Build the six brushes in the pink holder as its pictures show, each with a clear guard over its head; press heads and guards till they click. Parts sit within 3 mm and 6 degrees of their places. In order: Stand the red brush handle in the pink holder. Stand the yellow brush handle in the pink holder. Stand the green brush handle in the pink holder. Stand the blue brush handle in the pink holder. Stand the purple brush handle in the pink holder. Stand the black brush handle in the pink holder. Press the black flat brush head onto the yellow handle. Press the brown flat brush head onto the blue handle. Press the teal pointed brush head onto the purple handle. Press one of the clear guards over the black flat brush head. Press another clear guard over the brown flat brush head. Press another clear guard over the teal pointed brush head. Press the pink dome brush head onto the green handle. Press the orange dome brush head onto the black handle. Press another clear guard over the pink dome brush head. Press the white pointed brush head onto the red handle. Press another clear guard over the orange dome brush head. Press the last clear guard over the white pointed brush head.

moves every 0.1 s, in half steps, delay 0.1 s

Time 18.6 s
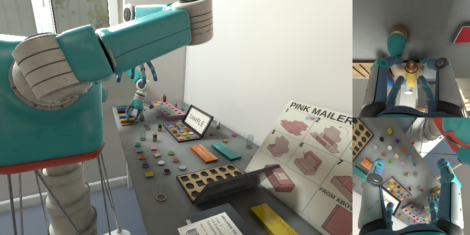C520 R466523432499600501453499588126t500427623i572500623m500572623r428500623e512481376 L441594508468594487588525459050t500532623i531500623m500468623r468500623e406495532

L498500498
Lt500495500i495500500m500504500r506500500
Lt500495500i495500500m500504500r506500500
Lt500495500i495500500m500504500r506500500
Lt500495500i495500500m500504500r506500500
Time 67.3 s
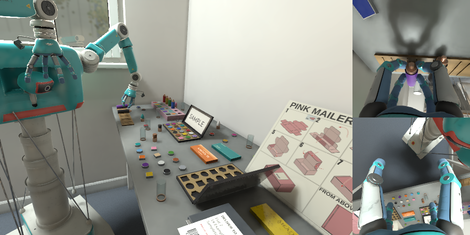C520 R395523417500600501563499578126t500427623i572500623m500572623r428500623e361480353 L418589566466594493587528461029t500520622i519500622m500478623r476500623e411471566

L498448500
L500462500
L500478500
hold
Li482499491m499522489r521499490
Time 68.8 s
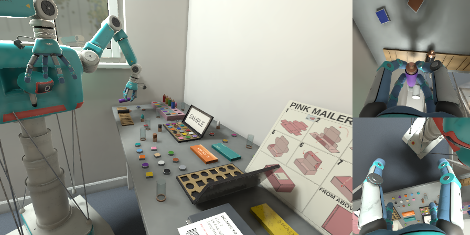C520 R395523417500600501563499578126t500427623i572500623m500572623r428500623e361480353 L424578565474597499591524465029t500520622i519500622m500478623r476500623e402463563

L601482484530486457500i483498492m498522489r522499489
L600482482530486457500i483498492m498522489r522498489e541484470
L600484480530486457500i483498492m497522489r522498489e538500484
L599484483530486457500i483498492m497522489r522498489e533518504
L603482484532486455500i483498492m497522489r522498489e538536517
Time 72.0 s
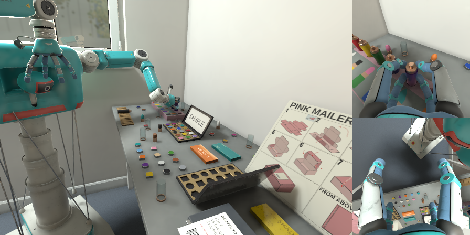C520 R395523417500600501563499578126t500427623i572500623m500572623r428500623e361480353 L505580553552540575575436483029t500520623i519500622m500478623r476500623e445510557

Lt499489495i485497493m496522489r522497489
Lt499489495i485497493m496522489r522497489
L500498500i485497493m496522489r522497489
Lt499489495i485497493m496522489r522497489
Lt499489495i485497493m496522489r522497489
Lt499489495i485497493m496522489r522497489
Lt499489495i485497493m496522489r522497489
Lt499489495i486497493m498521489r521498489
Lt500495498i493498497m498511496r511498496
L498498500t500501500i500500501m500500501r499500500
Lt500502500i501500500m500498500r498500500
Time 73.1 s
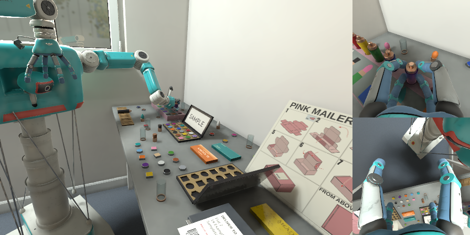C520 R395523417500600501563499578126t500427623i572500623m500572623r428500623e361480353 L505583553552541575575436483029t500520623i519500623m500478623r476500623e446511556

Lt500503500i502500500m500497500r497500500
Lt500503500i503500499m500496499r496500500
Lt500509500i511500500m500492500r491500500
Li510500500m500493500r493500500
Lr497500500
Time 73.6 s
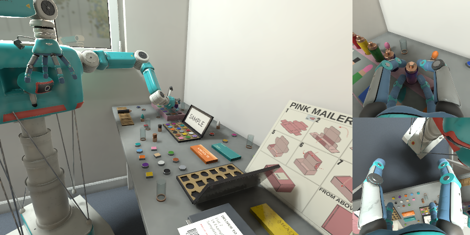C520 R395523417500600501563499578126t500427623i572500623m500572623r428500623e361480353 L505583553552541575575436483039t500526623i524500623m500473623r471500623e446511556

Lm500498500
hold
hold
L500496502
L500480500
L498458500
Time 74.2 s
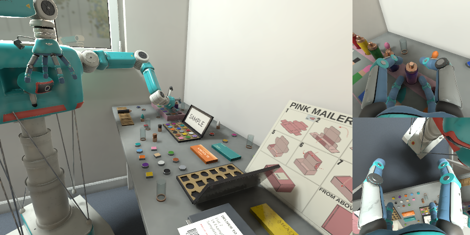C520 R395523417500600501563499578126t500427623i572500623m500572623r428500623e361480353 L505582553552541575575436483050t500532623i532500623m500468623r468500623e445511556

L486442492497502505500
L468438482491506514500
L443450466480510524500
L416472453470512536500
L400490458466514543500
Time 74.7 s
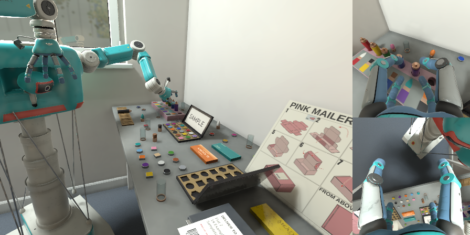C520 R395523417500600501563499578126t500427623i572500623m500572623r428500623e361480353 L496570547550555567582444485050t500532623i532500623m500468623r468500623e440497560

L395498474466516543500
L395502494466516545500
L394506510464516546500
L396508518464516546500e414422496
L394508523464516546500e421438493
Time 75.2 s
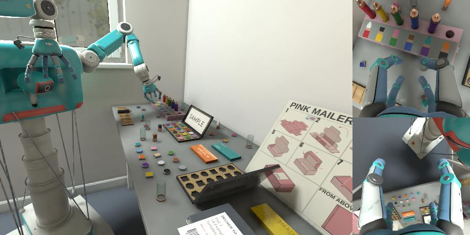C520 R395523417500600501563499578126t500427623i572500623m500572623r428500623e361480353 L467571543527589538596477484050t500532623i532500623m500468623r468500623e422472561

L396508522462516546500e431452491
L398506522464516544500e444470497
L400508520466516543500e453490507
L400510520466516543500e461506518
L409510516467516541500
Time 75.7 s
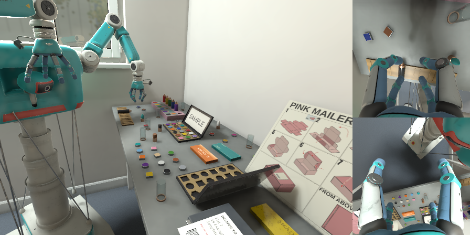C520 R395523417500600501563499578126t500427623i572500623m500572623r428500623e361480353 L438574548491600504595510471050t500532623i532500623m500468623r468500623e404461560

L421510513470514534500
L445516511478510525500
L471522506491506514500
L488518502497504507500
L496508501
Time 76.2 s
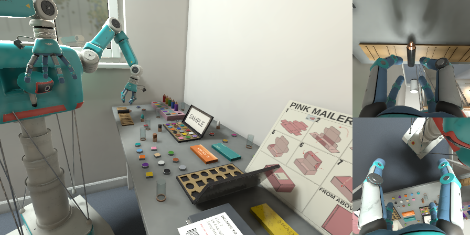C520 R395523417500600501563499578126t500427623i572500623m500572623r428500623e361480353 L423579551468594488588525460050t500532623i532500623m500468623r468500623e402465565

hold
hold
hold
L500518502
L502540502498500498500
L502554502
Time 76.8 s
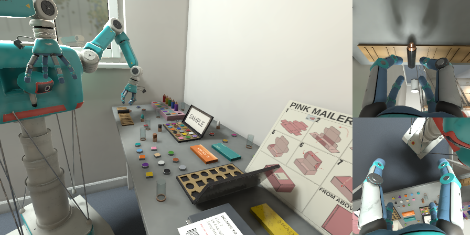C520 R395523417500600501563499578126t500427623i572500623m500572623r428500623e361480353 L423581551468594488588525459050t500532623i532500623m500468623r468500623e405467565

L502556502
L500544500
L500528500
L500514500
hold
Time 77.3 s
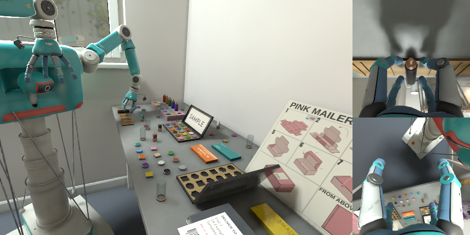C520 R395523417500600501563499578126t500427623i572500623m500572623r428500623e361480353 L423594551468594487588524459050t500532623i532500623m500468623r468500623e416475566

hold
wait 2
L500500500t500495500i496500500m500506500r504500500
L498500502
L498500502i496500500r504500500
Lt500495500i496500500m500506499r504500500
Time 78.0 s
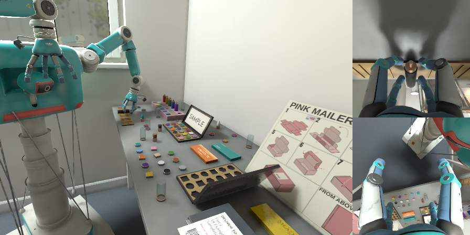C520 R395523417500600501563499578126t500427623i572500623m500572623r428500623e361480353 L423595551468594487588524459043t500528623i529500623m500472624r470500623e417476566

Li496500500m500506499r504500500
Lt500495500i496500500m500505500r504500500
Lt500495500i495500500m500500501r504500500
Lt500501500m500499500r499500500
Lt500501500i495500500
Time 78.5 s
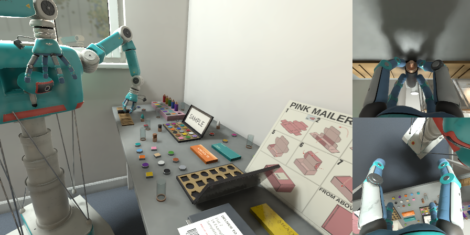C520 R395523417500600501563499578126t500427623i572500623m500572623r428500623e361480353 L423595551468594487588524459033t500523623i524500623m500476624r474500623e417476566

Li495500500
Li495500500
Lt500496498i495500498m500506498r506500498
Lt500491496i490500494m500513495r513500495
L500494500t500490496i488500494m500514495r515500495
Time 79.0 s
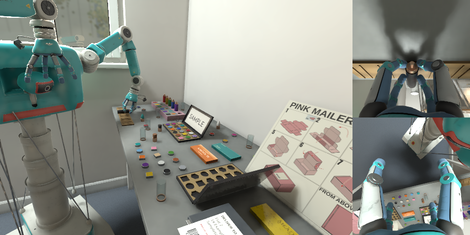C520 R395523417500600501563499578126t500427623i572500623m500572623r428500623e361480353 L423595551468594487588524459034t500523623i520500624m500476623r473500623e417476566

L500476500t500490496i487500493m500514494r515500494
L500456500i487500494r515500495
L498442500t500492497e447466500
L498438500m500514494
L498448500r515500494
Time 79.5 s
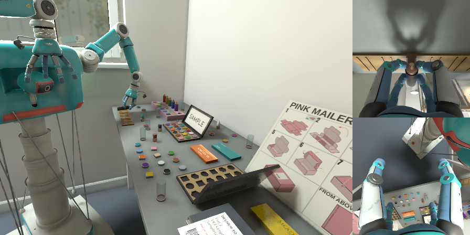C520 R395523417500600501563499578126t500427623i572500623m500572623r428500623e361480353 L423587551469594487588524459029t500521622i518500622m500478622r475500623e410470566

L498462500
L500480500
L500492500
hold
hold
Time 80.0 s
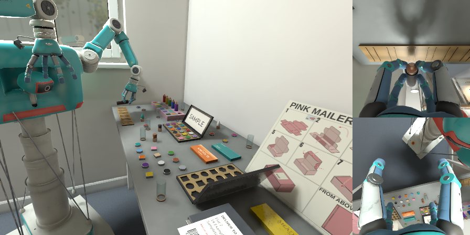C520 R395523417500600501563499578126t500427623i572500623m500572623r428500623e361480353 L423579551468594487588524459029t500521622i518500622m500478622r475500623e402466565

hold
L520492500506498491500
L545488501515494481500
L572482502523490471500
L595480506529486462500
L609478505532486457500e523484481
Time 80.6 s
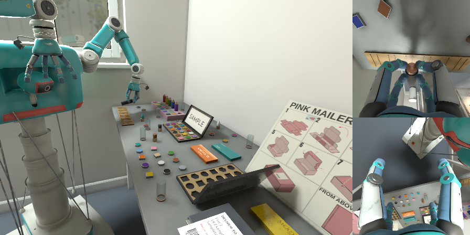C520 R395523417500600501563499578126t500427623i572500623m500572623r428500623e361480353 L433577551481598496592516465029t500521622i518500622m500478622r475500623e403463563

L613476503534486455500e531494484
L613476503534484453500t500491496i487500494m500516493r516500493
L613476503534484453500t500489495i485500493m500518491r518500492
L615476502534484453500t500488495i483500492m500520490r520500491
L615478502534484453500r521500490
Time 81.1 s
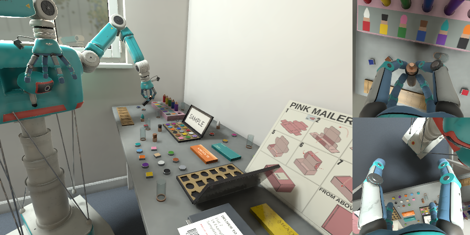C520 R395523417500600501563499578126t500427623i572500623m500572623r428500623e361480353 L464571553521594526596485478029t500520622i518500622m500478622r475500623e412463559

L615480494533484451500
L612482480533484451500
L608486461534484453500
L601492446532486457500
L585502443527488462500
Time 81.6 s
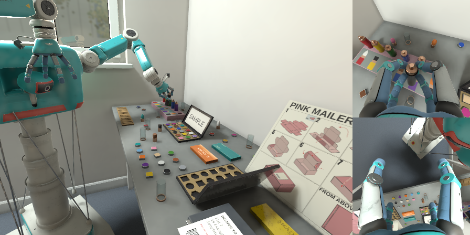C520 R395523417500600501563499578126t500427623i572500623m500572623r428500623e361480353 L496566549550565557585451482028t500520622i518500622m500478622r476500623e432484561

L564510451523490469500i484499492m500521489r521499490
L535520469515494481500e543572467
L514524487506498491500e522542479
L504514497e507518493
L498508500500500500500
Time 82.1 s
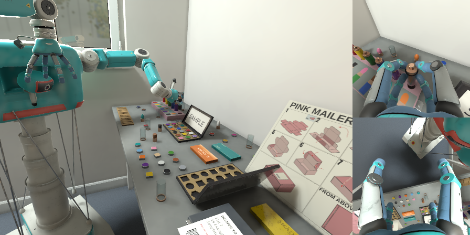C520 R395523417500600501563499578126t500427623i572500623m500572623r428500623e361480353 L511569538557542571573435479028t500520622i518500622m500478622r476500623e447509554

hold
hold
Li484499493r521499490
Li484499493r521499490
Li484499493r521499490
Li484499492r521499489
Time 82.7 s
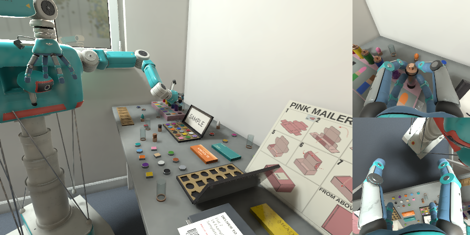C520 R395523417500600501563499578126t500427623i572500623m500572623r428500623e361480353 L511571538557542571573435479028t500520622i518500622m500478622r476500623e448510554

L498500502i484498492r521498489
L499508504498500502500i484498492r521498489
L499520504497500505500i484498492r521498490
L498526502496500503500i484498492r521498490
L498526500i484498492r521498490
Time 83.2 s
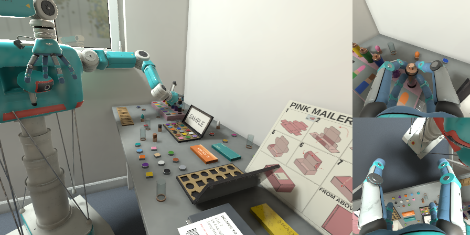C520 R395523417500600501563499578126t500427623i572500623m500572623r428500623e361480353 L511574539556544570575436480028t500520622i518500622m500478622r476500623e448511554

L498526500i484498492r521498490
L498524500i484498492r521498490
L498522500i484498492r521498490
L498516502i484498493r521498490
L498508502i484498493r521498490
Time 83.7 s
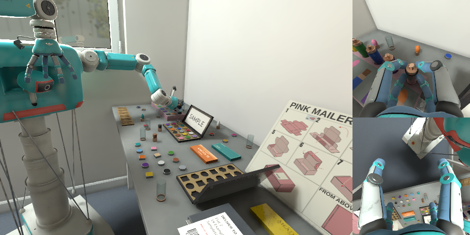C520 R395523417500600501563499578126t500427623i572500623m500572623r428500623e361480353 L511581539556544570574436480028t500520622i518500622m500478622r476500623e448516553

L498502500i484498492r521498489
Li484498492r521498490
Li484498492r521498490
Li484498492r521498489
Li484497492r521498489
Li484497492r521497489
Li484497492r521497489
Lt500492497i488498495m500517492r516498493
L498498500t500497499i496499499m500506498r506499498
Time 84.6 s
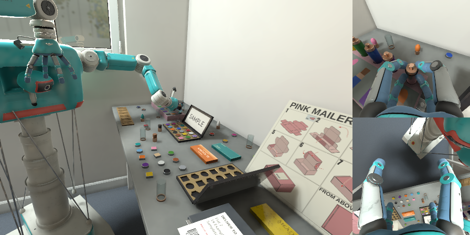C520 R395523417500600501563499578126t500427623i572500623m500572623r428500623e361480353 L511582539556544570574436480028t500520622i518500622m500478622r476500622e449517552

L498500500t500501500i501500500m500499500r499500500
Lt500502500i502500500m500498500r498500500
Lt500503500i503500500m500496500r496500500
Lt500504500i504500500m500496500r496500500
Lt500509500i511500500m500492500r492500500
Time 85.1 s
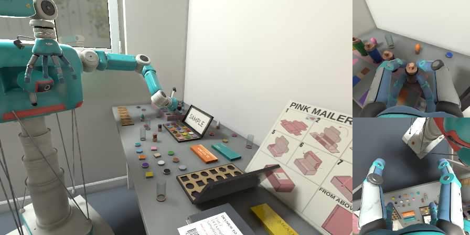C520 R395523417500600501563499578126t500427623i572500623m500572623r428500623e361480353 L511582539556544570575436480034t500523623i521500623m500475623r473500623e449517552

Lr495500500
L500496502r498500500
hold
hold
L498496500
L498492500
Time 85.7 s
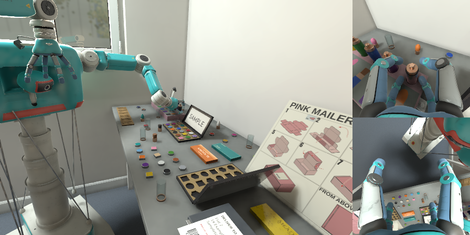C520 R395523417500600501563499578126t500427623i572500623m500572623r428500623e361480353 L511582539556544570575436480050t500531623i531500623m500468623r468500623e449517552

L498472500
L497454496498500500500
L490444482491498506500
L483446463482498514500
L469470437470498524500
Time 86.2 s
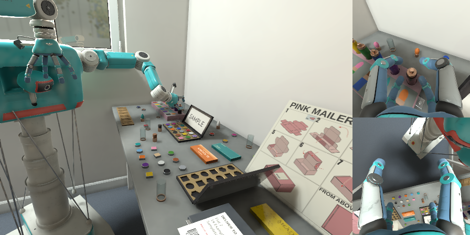C520 R395523417500600501563499578126t500427623i572500623m500572623r428500623e361480353 L510574537555547569576437482050t500532623i531500623m500468623r468500623e448511554

L459496414461498530500
L455508403456498533500
L455510403454498534500
L455510403454498535500
Re498500500 L455510403454496535500e511504484
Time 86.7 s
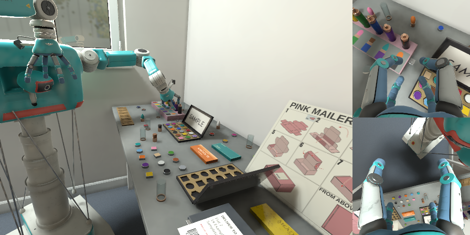C520 R395523417500600501563499578126t500427623i572500623m500572623r428500623e361480353 L499573514537581546590457503050t500532623i531500623m500468623r468500623e449507552

L455512407456496533500
L456512409456498533500
L462512420461498530500
L469514437470498524500
L480520461480498514500
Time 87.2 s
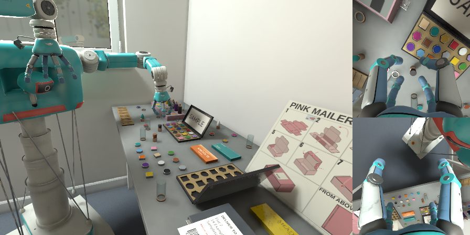C520 R395523417500600501563499578126t500427623i572500623m500572623r428500623e361480353 L486577488507599510598491515050t500532623i531500623m500468623r468500623e452511548

L491522483491500506500
L495514497
L498506500498500500500
hold
hold
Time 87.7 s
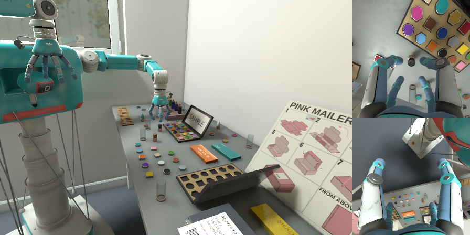C520 R395523417500600501563499578126t500427623i572500623m500572623r428500623e361480353 L484581482500600500599500516050t500532623i531500623m500468623r468500623e453515547

hold
L497516496t500496500i496500500m500504500r504500500
L495538495
L495552497t500496500i496500500m500504500
L498554498t500496500i496500500m500504500r504500500
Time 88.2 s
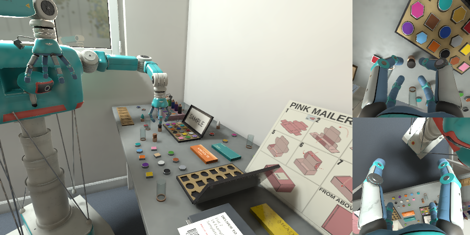C520 R395523417500600501563499578126t500427623i572500623m500572623r428500623e361480353 L483586481500600500599500516045t500529623i529500623m500471623r470500623e453517546

L498542500t500496500i496500500m500504500r504500500
L498528500t500496500i496500500m500504500r504500500
L498514500t500496500i496500500m500504500r504500500
Lt500496500i496500500m500504500r504500500
Lt500496500i496500500m500504500r504500500
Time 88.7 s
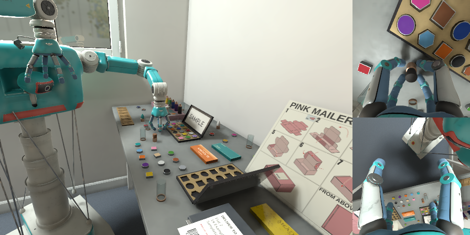C520 R395523417500600501563499578126t500427623i572500623m500572623r428500623e361480353 L483596481500600500599500516034t500523623i524500623m500476623r476500623e453523545

Lt500496500i495500500m500504500r504500500
Lt500496500i495500500m500504500r504500500
Lt500496500i495500500m500504500r504500500
Lt500496500i495500500m500504500r504500500
Lt500496500i495500500m500504500r504500500
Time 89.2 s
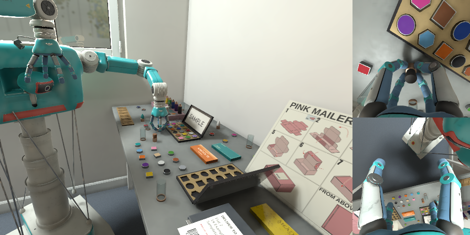C520 R395523417500600501563499578126t500427623i572500623m500572623r428500623e361480353 L483596481500600500599500516022t500517623i518500623m500481623r481500623e453523545

L500494500t500498500i495500500m500505500r504500500
L500472500t500499500i498500500m500501500r501500500
L499448504t500490494i484500491m500515492r515500492
L500428522t500480487i471500479m500528480r528500481
L501420547t500474481i464500469m500535471r535500472
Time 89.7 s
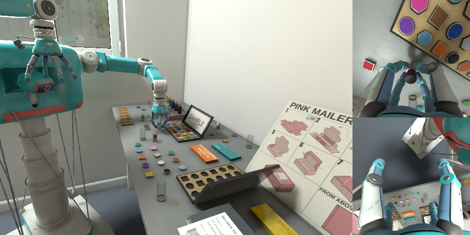C520 R395523417500600501563499578126t500427623i572500623m500572623r428500623e361480353 L483591481500600500599500516017t500514623i515500624m500484623r484500623e453520546

L500438584500502500500t500476483i465500471m500534472r534500473
L502460614i466500472m500534473r533500474
L503470628
L503472630500500502500
L503474630
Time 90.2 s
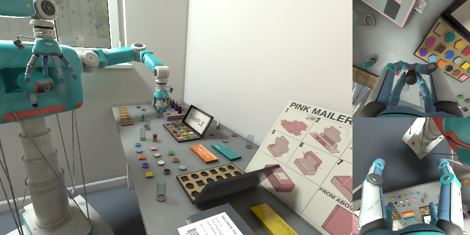C520 R395523417500600501563499578126t500427623i572500623m500572623r428500623e361480353 L484577505501600500599500516014t500513622i513500622m500485622r485500622e441497559

L503474630
L503474630
L503472630
L503474630
L503474630
